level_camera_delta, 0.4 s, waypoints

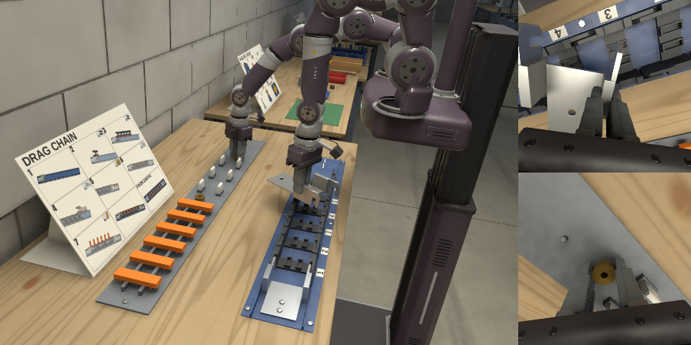R -35 633 1422, -1 100 0, 67 1 -74, 30. L 153 550 1052, 0 100 0, -69 0 -73, 12. Base. Camera 656, 3 44 90, 100 -7 0

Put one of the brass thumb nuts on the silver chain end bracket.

R500495500500500500487 L501499500500500500489 B500500500
